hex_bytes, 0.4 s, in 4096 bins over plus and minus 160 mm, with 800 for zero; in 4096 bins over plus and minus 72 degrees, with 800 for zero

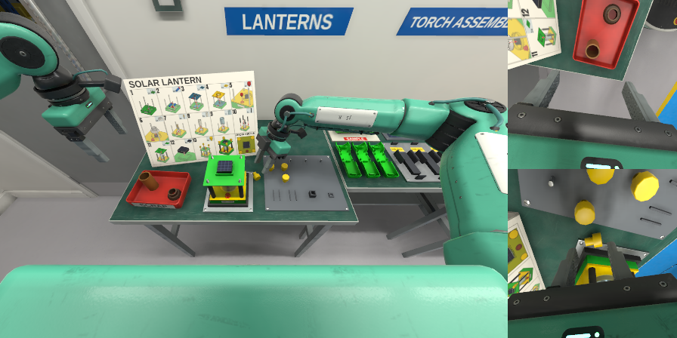R 28 455 372, -33 93 -19, 48 -1 -88, 42. L -360 299 317, 0 100 1, 1 1 -100, 90. Base. Head 0 52. Camera 515, 0 79 61, 100 0 0

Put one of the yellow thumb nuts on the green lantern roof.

7EB8108E880E80780C9E98008008008008008002EC800800800800800
